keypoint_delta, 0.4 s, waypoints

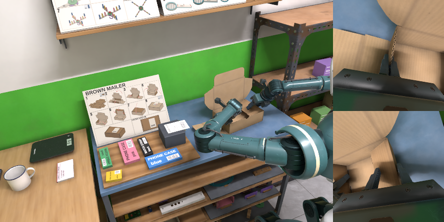R 420 782 1185, -32 82 48, 92 14 37, 47. L 221 831 1119, -24 83 51, 91 1 42, 2. Base. Camera 1630, -5 54 84, 100 8 0

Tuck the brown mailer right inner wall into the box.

R482508500526510511519493509 L501508499501500499509500504 B500500500
